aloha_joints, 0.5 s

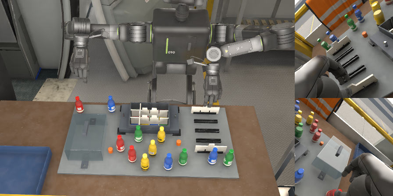R joints 124 91 -78 115 -91 88 -155, 399 -428 214, 6 0 -100, 100 0 6, 20, tips 15 23 125, 15 71 125, 6 44 75, -10 40 66, -22 39 60. L joints 133 40 -113 136 68 -75 100, 413 115 89, 5 0 -100, -100 0 -5, 14, tips 16 -32 125, 24 -62 126, 6 -61 125, -10 -40 66, -22 -39 59. Torso joints 204. Base. Camera 1336 -132 1087, -69 -2 -73, -3 100 0
[2.317, 0.703, -1.967, 2.377, 1.192, -1.314, 1.740, 0.15, 0.016, -0.032, 0.125, 0.024, -0.062, 0.126, 0.006, -0.061, 0.125, -0.010, -0.040, 0.066, -0.022, -0.039, 0.059, 2.163, 1.580, -1.362, 2.012, -1.582, 1.538, -2.709, 0.21, 0.015, 0.023, 0.125, 0.015, 0.071, 0.125, 0.006, 0.044, 0.075, -0.010, 0.040, 0.066, -0.022, 0.039, 0.060, 0.204, 0.000, 0.000, 0.000]

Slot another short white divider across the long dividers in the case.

[2.269, 0.696, -1.992, 2.387, 1.121, -1.311, 1.775, 0.15, 0.016, -0.032, 0.125, 0.023, -0.062, 0.126, 0.006, -0.061, 0.126, -0.010, -0.041, 0.066, -0.021, -0.039, 0.059, 2.163, 1.579, -1.361, 2.012, -1.582, 1.539, -2.709, 0.21, 0.015, 0.022, 0.125, 0.015, 0.072, 0.125, 0.006, 0.044, 0.075, -0.010, 0.040, 0.066, -0.021, 0.039, 0.060, 0.204, 0.000, 0.000, 0.000]
